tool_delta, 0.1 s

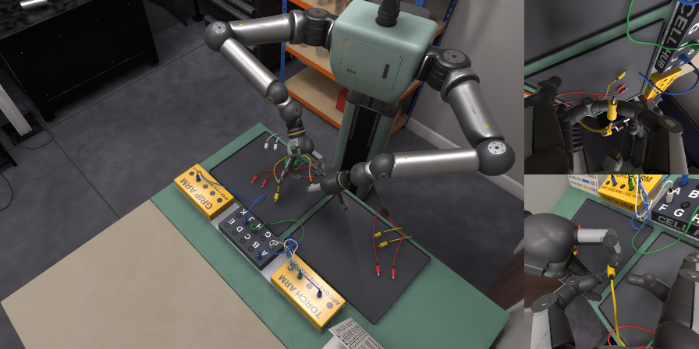R 144 1103 791, 27 69 -68, -93 36 -1, 36, tips 0 -28 129, 23 101 131, 0 26 131, -23 101 130. L 159 1150 770, -57 77 29, -79 -42 -44, 6, tips 0 14 127, 23 -78 145, 0 -10 130, -23 -78 145. Base. Camera 1271, -1 81 59, 100 1 0

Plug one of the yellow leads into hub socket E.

R498501511500500500500t500500500i500502498m500500500r500501499 L500505498497497499494t500484490i500500500m500525481r500500500 B500500500
